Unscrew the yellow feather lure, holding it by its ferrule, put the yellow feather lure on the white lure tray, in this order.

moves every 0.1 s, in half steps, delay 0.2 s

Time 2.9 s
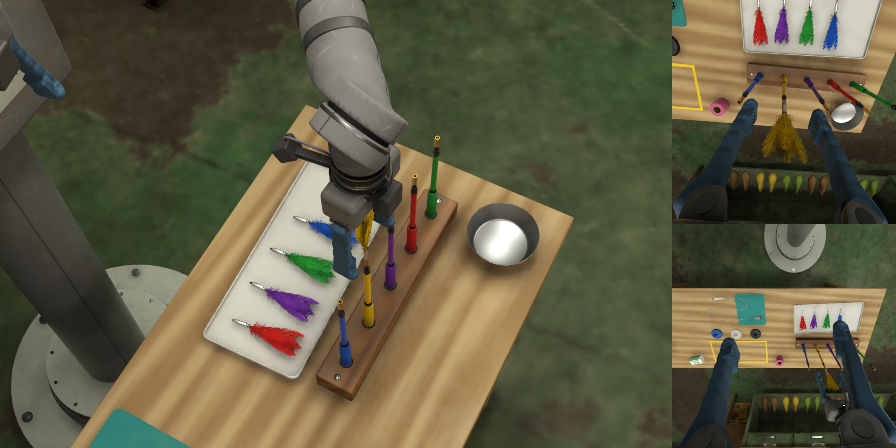C561 R410691381500600500533500594124e363659320 L497754384500600500554500584070e473689464

L504542501
L502536502
L500522500
L500512500
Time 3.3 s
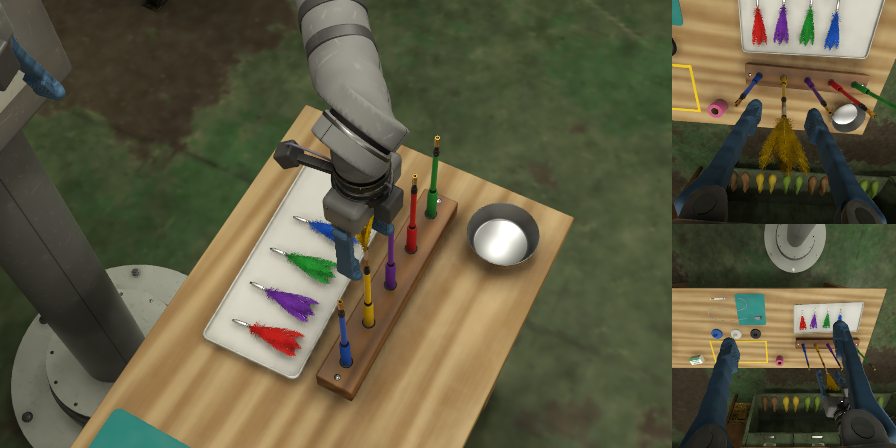C561 R410691381500600500533500594124e363659320 L497758384500600501554500584046e474691464

hold
L500502500500500500470
hold
hold
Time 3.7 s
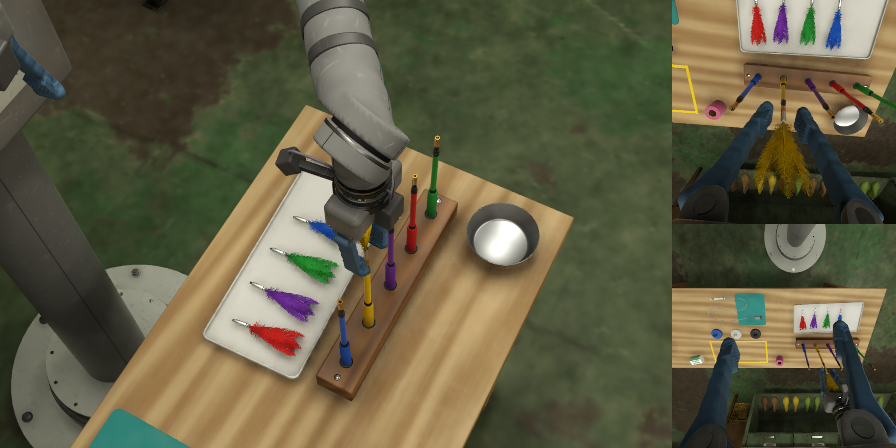C561 R410691381500600500533500594124e363659320 L497761384500600500554500584030e475693464

hold
hold
hold
hold
hold
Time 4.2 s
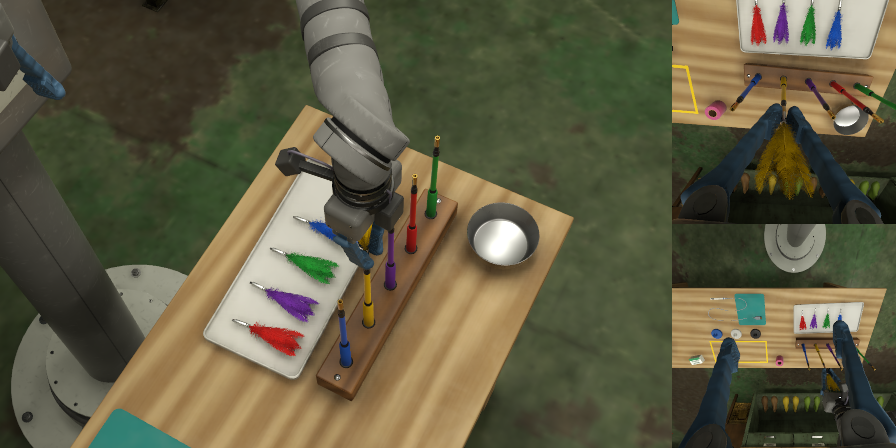C561 R410691381500600500533500594124e363659320 L497761384500600500554500584006e475693464

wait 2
L500500500500454500500
L502500500500408500500
L502500502500370500500e505518503
L502500502500356500500
